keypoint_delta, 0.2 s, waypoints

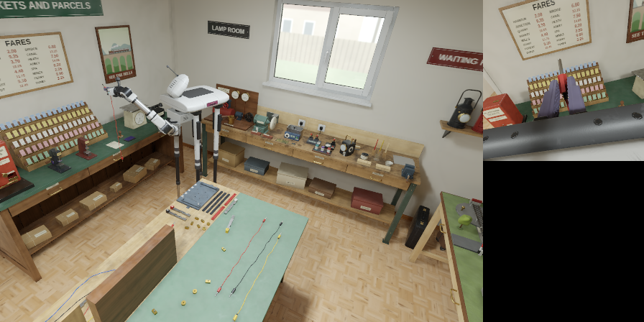R -969 661 2019, -85 8 52, 52 0 85, 14. Base. Camera 1431, 3 52 85, 100 -6 0

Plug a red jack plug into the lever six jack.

R500500500508500512493500489 B508495509
